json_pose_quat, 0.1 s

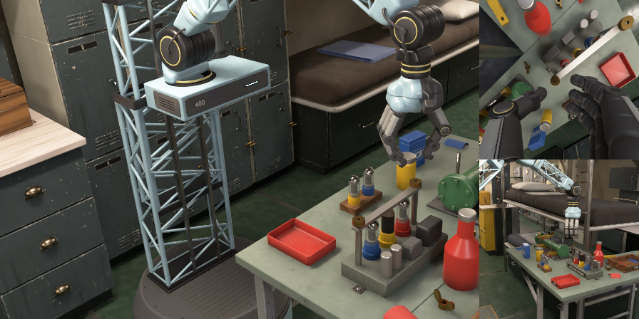R 845 35 234, 2 -3 -100, -67 -74 0, 41, tips 0 -35 176, 30 29 178, 0 29 178, -30 29 178. Camera 1500 -961 826, -70 55 -45, 65 76 -9
{"arm": {"position": [0.845, 0.035, 0.234], "rotation": [0.008, 0.933, -0.358, 0.015], "gripper": 0.041, "thumb": [0.000, -0.035, 0.176], "index": [0.030, 0.029, 0.178], "middle": [0.000, 0.029, 0.178], "ring": [-0.030, 0.029, 0.178]}}

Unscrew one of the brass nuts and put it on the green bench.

{"arm": {"position": [0.852, 0.041, 0.198], "rotation": [0.000, 0.925, -0.380, 0.004], "gripper": 0.037, "thumb": [0.000, -0.032, 0.176], "index": [0.030, 0.028, 0.178], "middle": [0.000, 0.028, 0.178], "ring": [-0.030, 0.028, 0.178]}}
